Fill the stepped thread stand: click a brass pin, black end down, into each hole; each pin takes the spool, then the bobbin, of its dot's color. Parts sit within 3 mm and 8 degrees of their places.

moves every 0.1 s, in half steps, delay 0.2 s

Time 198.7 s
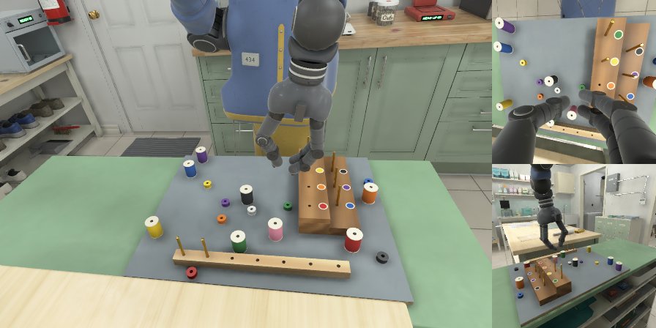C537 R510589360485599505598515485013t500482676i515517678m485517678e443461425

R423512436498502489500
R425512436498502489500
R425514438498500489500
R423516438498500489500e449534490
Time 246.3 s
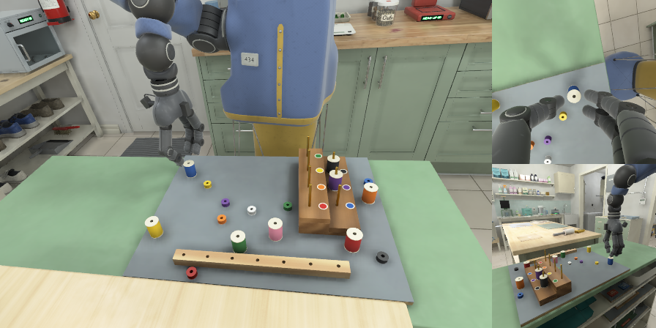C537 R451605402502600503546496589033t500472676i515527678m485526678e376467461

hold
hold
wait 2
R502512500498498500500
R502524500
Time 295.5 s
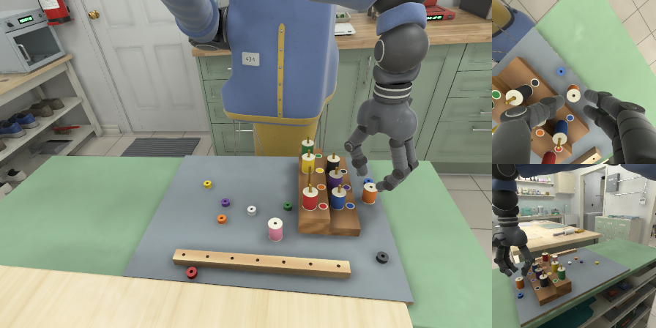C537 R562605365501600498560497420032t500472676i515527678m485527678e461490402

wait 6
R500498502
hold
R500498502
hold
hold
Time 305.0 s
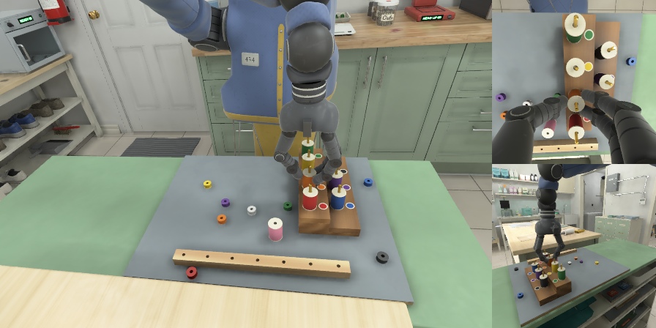C537 R526600367504600499597496477022t500478676i515522677m485521677e429479414

R504452503t500497500
R504446503t500497500i500502500m500502500e502472519
R502446500m500502500e502470521
R502464500
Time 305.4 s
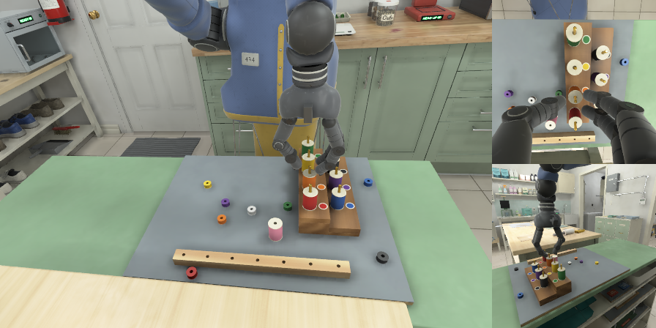C537 R526591367504600499597496477029t500474676i515525678m485525677e429474417

hold
Rm500501501
Rt500499501
Ri500501501
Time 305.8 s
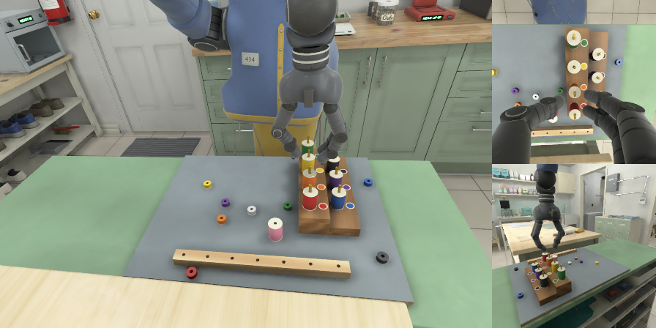C537 R526586367504600499597496477031t500472676i515526678m485526678e430472419

Rt500490504i500510504m500509503
Rt500472506i500529506m500526505
Rt500453504i500550503m500547503
Rt500448497i500552497m500550498
Rt500462494i500535495
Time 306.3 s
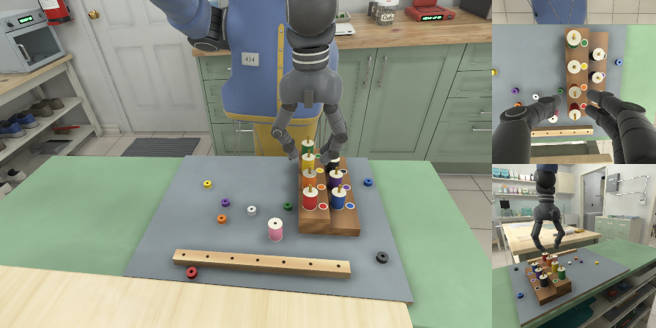C537 R526586367504600499597496477065t500455682i515543683m485542682e430472419

Ri500520495m500522495
Rt500491497m500511497
hold
Rt500503499i500497499m500497499
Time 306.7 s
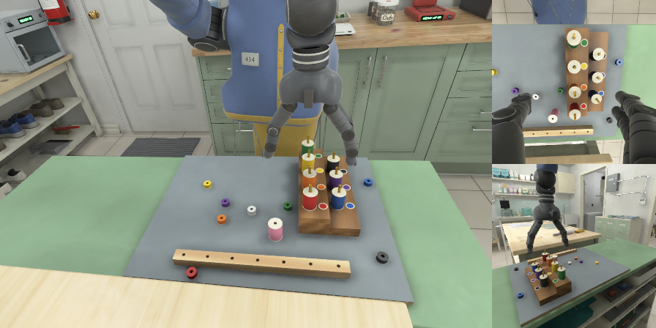C537 R526586367504600499597496477152t500410677i515588679m485587679e430472419

R507502495500496500500t500512500i500488500m500488500
R511504488500490500500t500512500
R518508479500486500500t500511500i500489500m500489500
R526508471500484502500t500508500i500490500m500489500
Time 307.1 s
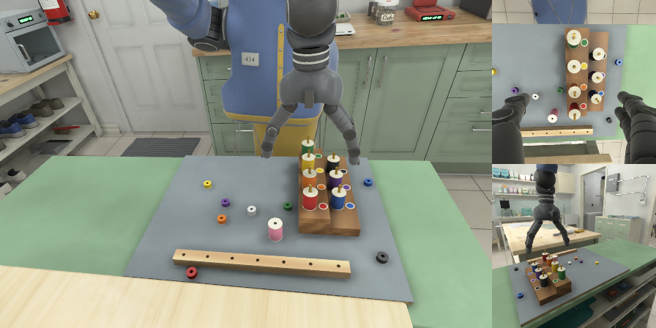C537 R527587366504600500598496479143t500416677i515582679m485582679e431472418

R530510463500482502500t500506500i500490500m500489500
R530510461498482500500t500505500i500490500m500489500
R528510463498482500500t500506500i500490500m500489500
R528512463500484500500t500507500i500490500m500489500e545508487
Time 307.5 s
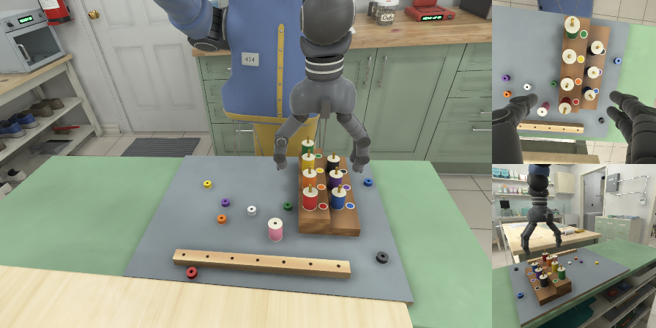C537 R532589359503600500600497492121t500426677i515570679m485569678e439474415

R530514461500484500500t500508500i500489500m500489500
R532514464498482500500t500508500i500489500m500489500
R530514463498482500500t500509500i500489500m500489499
R530516463498482500500t500509499i500489497m500488494
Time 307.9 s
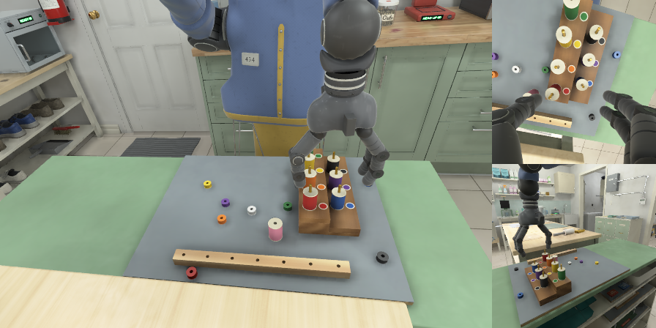C537 R538592350503600501600497506100t500434677i515558679m485556678e450476412

R530518463498484502500t500509500i500488492m500488489
R528518463498484502500t500509500i500488487m500487483
R528518463498482500500t500509499i500488484m500489487
R528520461498482500500t500511492i500489489m500490492
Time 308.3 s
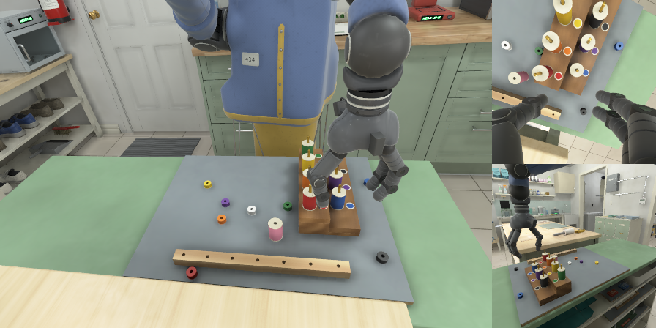C537 R544596341502600501598497519075t500444677i515543674m485540671e461479409

R528520461498484500500t500512488i500490494m500490498e553520490
R527520465498484500500t500513483i500490498m500494499
R527520467498482500500t500512488i500494499m500495500
R524522470498482500500t500509493i500495500m500496500
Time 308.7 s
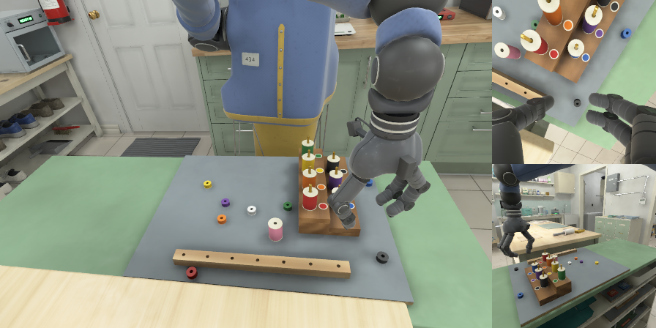C537 R550601332502600501595497532047t500459668i515530660m485528660e472483407

R516528479498486500500t500506498i500496500m500496500e526536481
R511532488498490500500t500505500i500497500e507544477
R503538495498494500500t500505500e498542477
R500544502t500503500
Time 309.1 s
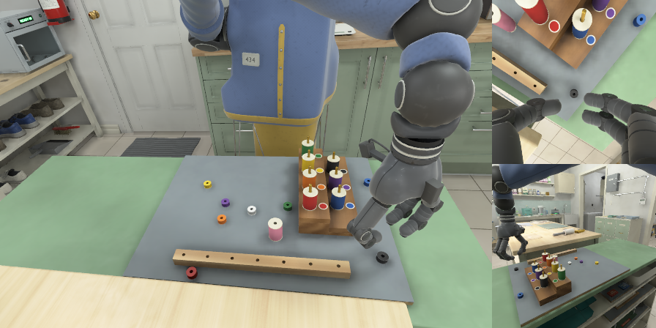C537 R554607326502600502590497543031t500470658i515523660m485523660e478490403

R499534504t500504499i500498499m500498499
R499522504t500503500i500499500m500500501
R500510502t500503499i500498499m500498499
R500504502t500505498i500496498m500496498
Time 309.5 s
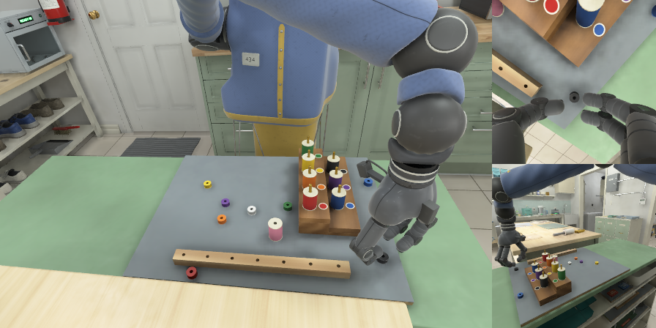C537 R555616325502600501589498545025t500474658i515522660m485521660e477495401

Rt500501501i500501501m500501500
Ri500502501m500502501
hold
hold
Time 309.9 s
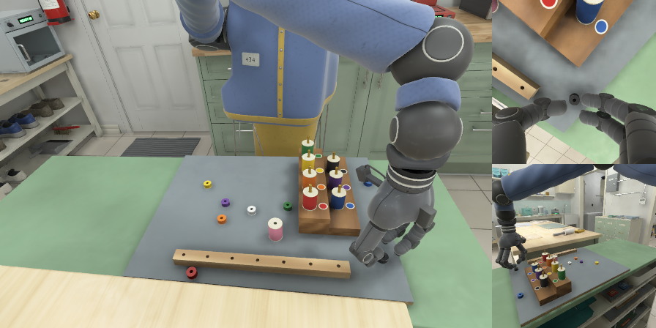C537 R554617325502600501589498545020t500478658i515520659m485520659e477496400

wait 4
R498496502
hold
hold
hold
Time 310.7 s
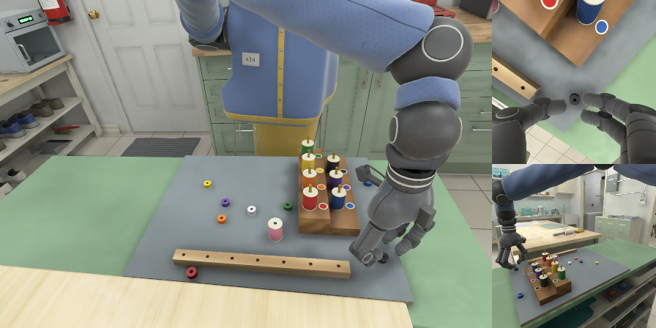C537 R554617325502600501589498545022t500477659i515522660m485522660e477496400

R502510502
R502522502
R500526502
R500522502
R500516502
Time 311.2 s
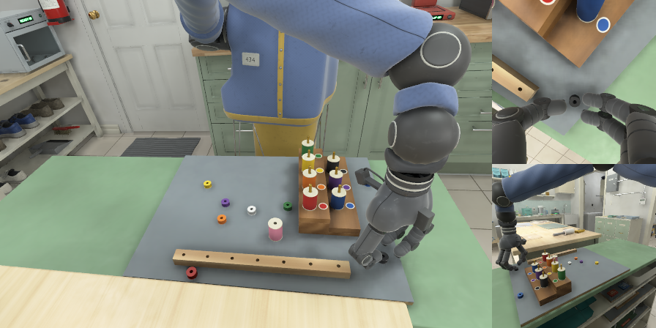C537 R554621325502600501589498545022t500477659i515522660m485522660e477498399

R500510502
hold
Rt500499500
hold
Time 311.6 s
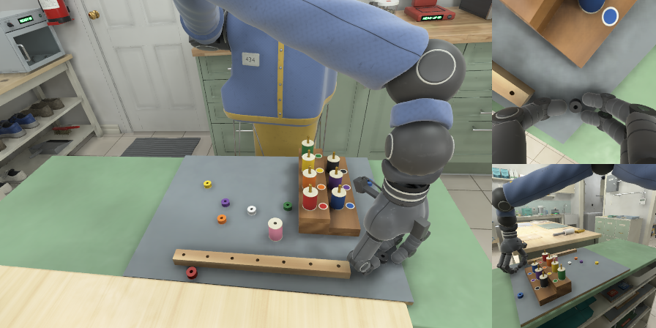C537 R554624325502600501589498545022t500477658i515522660m485522660e476500398

Rt500498501
Rt500503501i500496500m500496500
Rt500504501i500495500m500495500
R502498502
Rt500503500i500495500m500495500
Rt500503500i500495500m500495500
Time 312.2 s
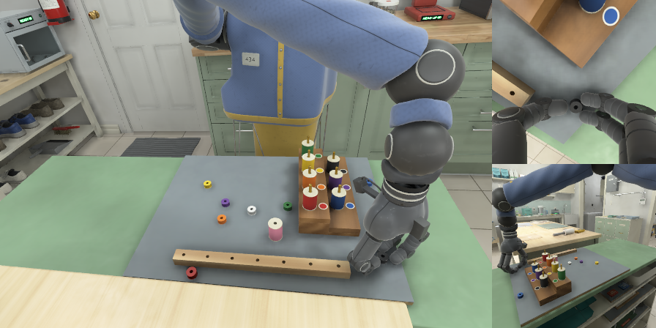C537 R554624325502600501589498545015t500480658i515518660m485518660e477500399

R499496504t500503500i500495500m500495500
R499492504t500503500i500495500m500495500
R500484502t500499500i500499500m500499500
R499476504500498500500t500502498i500498498m500498498
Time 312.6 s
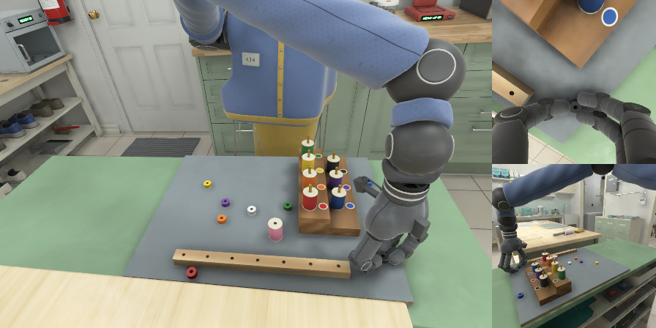C537 R554623325502600501589498545009t500482659i515514661m485514660e476500399

R497464516500496500500t500505496i500496497m500496497
R496452532500492498500t500507496i500495497e483462515
R490446559502488498500t500507497i500494497m500495497
R487444585502486498500
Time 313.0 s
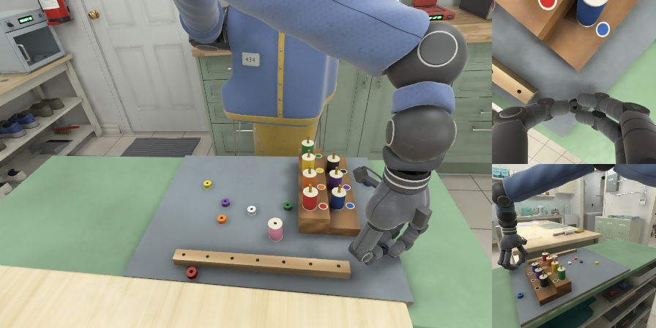C537 R554616329503600501588497548007t500483657i515513660m485513660e474494401

R484448599503486496500
R484454603503486496500
R484458603504486499500e444458527
R485458603504486499500e451458529
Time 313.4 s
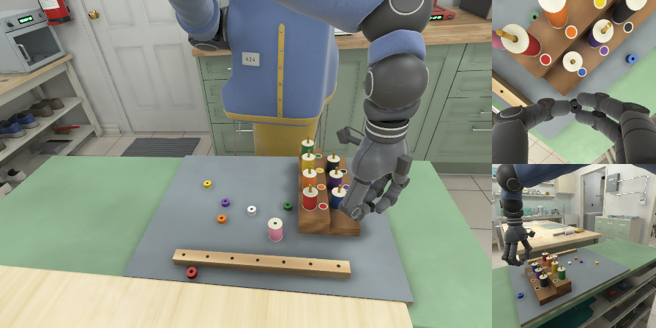C537 R551606349505600502582495557007t500483657i515513660m485513660e460482407

R487462606504486499500e448464526
R485466603505484497500e450472525
R487472595507484497500e455478522
R487476583506486499500
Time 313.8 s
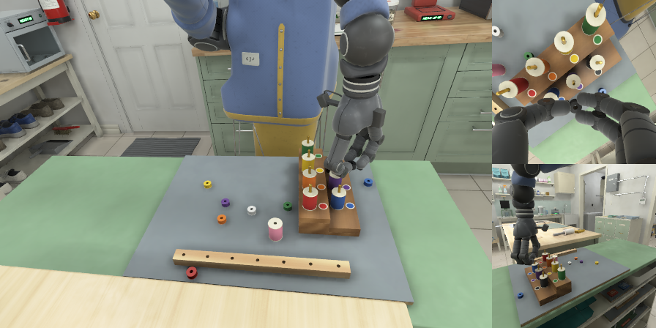C537 R548597372506600503575493566007t500483657i515513660m485513660e449473414

R494482562504488499500
R498490538504492499500
R500502518
R501512506502498500500
